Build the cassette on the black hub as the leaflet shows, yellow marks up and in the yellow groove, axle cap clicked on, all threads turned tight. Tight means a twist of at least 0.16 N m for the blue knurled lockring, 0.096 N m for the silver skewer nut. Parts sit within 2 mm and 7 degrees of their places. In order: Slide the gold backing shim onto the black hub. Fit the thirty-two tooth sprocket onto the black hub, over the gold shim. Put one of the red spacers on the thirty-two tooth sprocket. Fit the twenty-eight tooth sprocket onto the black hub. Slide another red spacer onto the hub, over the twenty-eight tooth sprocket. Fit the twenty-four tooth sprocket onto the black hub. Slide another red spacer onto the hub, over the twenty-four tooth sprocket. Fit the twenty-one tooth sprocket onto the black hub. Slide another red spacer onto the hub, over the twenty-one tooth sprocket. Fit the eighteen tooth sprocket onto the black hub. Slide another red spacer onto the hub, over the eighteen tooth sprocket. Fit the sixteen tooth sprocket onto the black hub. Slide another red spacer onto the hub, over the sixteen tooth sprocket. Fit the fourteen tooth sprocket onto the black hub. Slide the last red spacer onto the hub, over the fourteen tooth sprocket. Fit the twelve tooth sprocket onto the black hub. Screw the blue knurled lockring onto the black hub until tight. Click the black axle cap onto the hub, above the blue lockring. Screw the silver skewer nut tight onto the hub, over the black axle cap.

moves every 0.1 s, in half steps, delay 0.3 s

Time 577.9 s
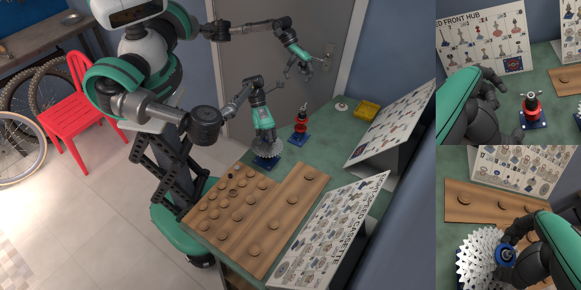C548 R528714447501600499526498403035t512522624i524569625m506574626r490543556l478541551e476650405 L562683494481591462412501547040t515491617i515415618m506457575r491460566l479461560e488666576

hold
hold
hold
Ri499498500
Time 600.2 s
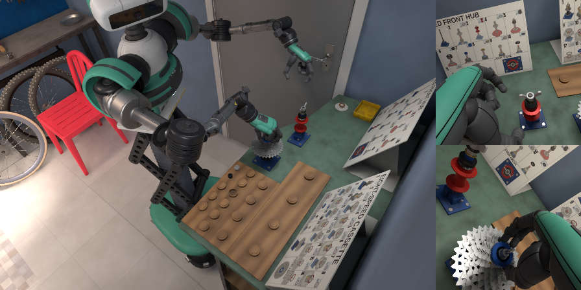C548 R528715446503600499598497478028t500528622i525570625m505572625r490543556l478542551e465639381 L562683494480591462412500547040t515491617i515415618m506457575r491460566l479461560e488665576

R499500508500462502500t512491502i500506500m501504500r500500502
R500498502500464500500t512494501i500505500r500500502
R498500498500478500500t511495500i500501500r500500502
Rm500499500r500500502l500500501
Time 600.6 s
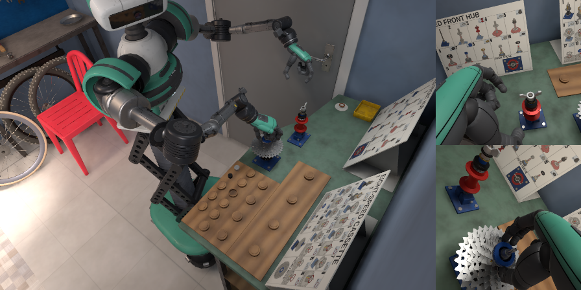C548 R527714447502600500600498494040t509520624i523574625m506576625r490541562l479539558e463638379 L562683494480591462412500547040t515491617i515415618m506457575r491460566l479461560e488665576

R500498498t499501500r500500502
Rt495503500i500499500r500500502
hold
hold
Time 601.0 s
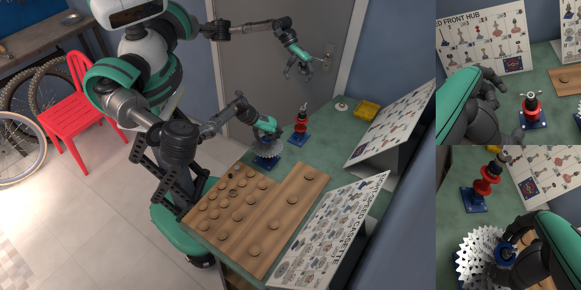C548 R527715447502600500600498508047t520515624i523577625m507577625r490541564l479539559e461636377 L562683494480591462412500547040t515491617i515415618m506457575r491460566l479461560e488665576

Rt499504500i500495500m500495500
Rt499510500i500490500m500489500
R500500500t500511500i500489500m499500500
Rt500503500i500500499m499497499
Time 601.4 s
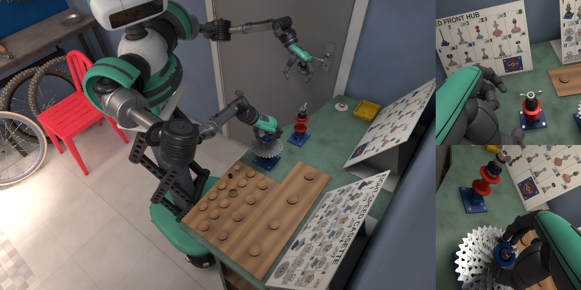C548 R527714447502600500600498507043t515518624i523576625m507576625r490540566l479539560e461636376 L562683494480591462412500547040t515491617i515415618m506457575r491460566l479461560e488665576

Rt501515496i499496498m499492496r500500498l500501498
Rt503526492i498489497m500486495r500500497l501500497
Ri499489497m500485495l501500497
Rt502520494i499492498m500487496r500500497l501501497
Rt502524493i499491498m500486496r500500497l501500497
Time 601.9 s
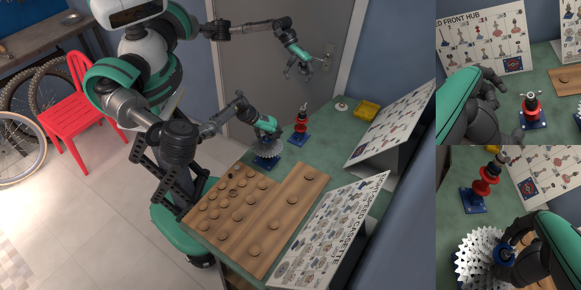C548 R527714447502600500600498507036t515522625i524571625m506575626r490540565l478539559e461636376 L562683494480591462412500547040t515491617i515415618m506457575r491460566l479461560e488665576

Rt503527491i498490497m500485495l500500498
Rt502524493i499491498m500486496r500500497l500500498
Rt503528491i498489497m500484495l500500498
R500502500500504500500r500501497l500501498
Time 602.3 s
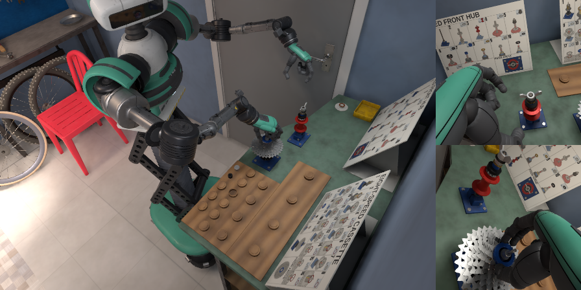C548 R527714447502600500600498507035t515523624i524569625m506575625r490540561l479540555e461636376 L562683494480591462412500547040t515491617i515415618m506457575r491460566l479461560e488665576

R500502500502512500500l500501498
R500502500502524502500
R500502500500540502500i499489497r499501499l500501499
R502504498500556502500e527512533
R501504496500552500500
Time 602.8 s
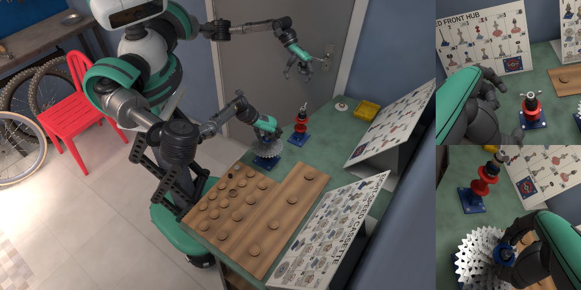C548 R527714447503600500600497504034t514523624i523569625m507575626r490541558l479540552e461636377 L562683494480591462412500547040t515491617i515415618m506457575r491460566l479461560e488665576

R503502496500530500500i498489497m499489496r500501499
hold
Rt513527491r500501499
hold
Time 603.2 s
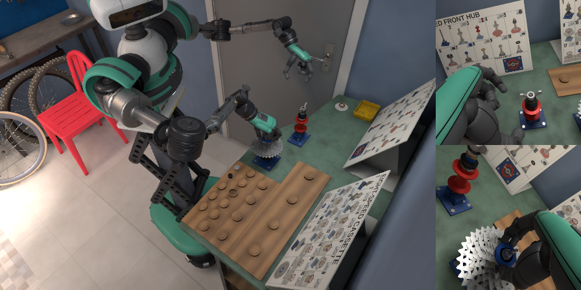C548 R527714448502600500596498473030t508524623i525568624m507572624r490542557l478541551e466639382 L562683495480591462412500547040t515491617i515415618m506457575r491460566l479461560e488665576

R501502494500518500500
R503502494500544500500t514527492
R503502494500550500500
R503502496500532500500t517527491i497489497
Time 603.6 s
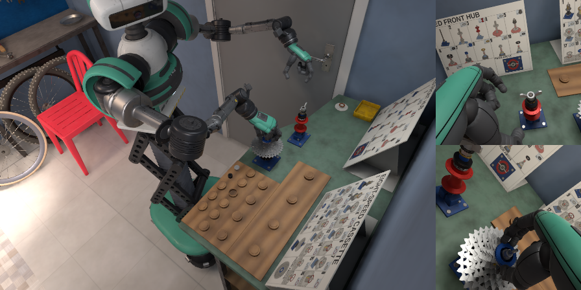C548 R527714448502600500595498470030t507525623i525568624m507572624r490543556l478541551e466639383 L562683494480591462412500547040t515491617i515415618m506457575r491460566l479461560e488665576

hold
R502502500t518527491i496488496m499490497
hold
Rt510514498i498494499m499495499
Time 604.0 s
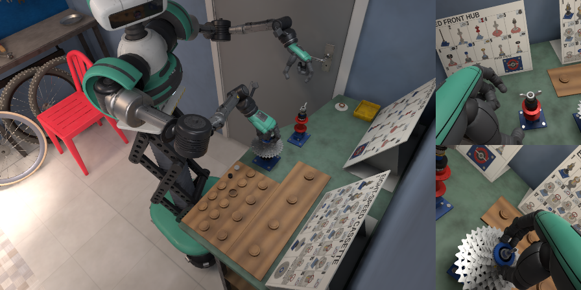C548 R527714447502600499585498447030t505525623i525568624m507570624r490543556l478541551e469642387 L562683494480591462412500547040t515491617i515415618m506457575r491460566l479461560e488665576

R502500500t500499500i501499500m501500500
Ri501500500m500501500
R502500500t501498500i501501500m500502500
Rt501499500i500503500m500502500
Rt501498500i500504500m500503500
Rt505494501i499508501m500506501r500500503l500499502
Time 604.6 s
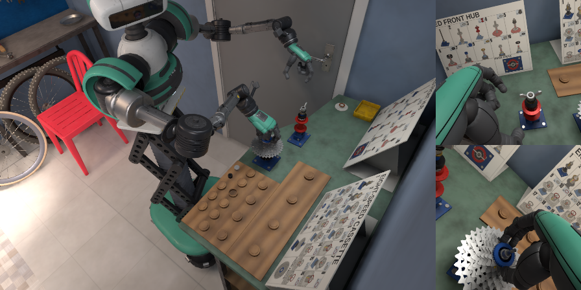C548 R527714447502600499584498446032t504523623i525569624m507571624r490543556l478541551e469642388 L562683494480591462412500547040t515491617i515415618m506457575r491460566l479461560e488665576

Rt509493501i499506501r500499504l501498505
Rt508496501i499502501m499505501r500498507l500499504
R500488500t505500500i499500500m499501500e502486500
R498466500500502500500t502501500m500499500r500501503l500500502
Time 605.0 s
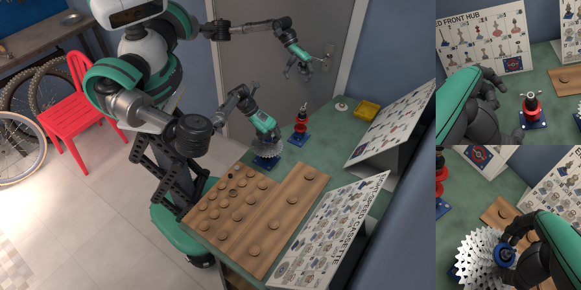C548 R527714447502600499584498446039t506520623i525574625m507575624r490543556l478541552e469642388 L562683494480591462412500547040t515491617i515415618m506457575r491460566l479461560e488665576

R485446493500504500500m500498500r500500502
R461438481500506502500t501501500r500500502
R435450467498508500500l500500502
R414478455498508500500e460486447
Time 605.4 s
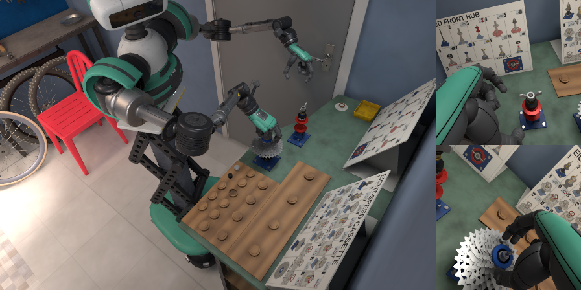C548 R528711447502600499584498445046t514516624i524576625m506578625r490541563l478540556e469640388 L562683494480591462412500547040t515491617i515415618m506457575r491460566l479461560e488665576

R407508452500506500500r500499501e456498450
R408530454500506502500l501500501e454508450
R414550457500508502500e456522458
R421564460500508502500l501499501e461530469
